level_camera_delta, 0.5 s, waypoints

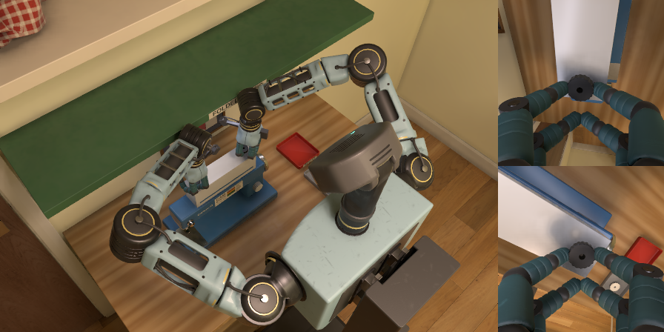R 2 1078 831, -2 100 9, 32 -8 95, 22, tips 19 -18 130, 19 20 131, -19 6 126, -19 -7 126. L -167 1076 705, -16 99 6, 65 15 -75, 22, tips 18 19 131, 19 -20 131, -19 -6 127, -19 6 126. Base. Camera 1349, 0 81 58, 100 0 0

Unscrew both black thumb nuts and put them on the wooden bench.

R494497522515353482485t500513496i500479492m500495497r500505497 L521502496514356484485t500486495i500521492m500506498r500494498 B500501500
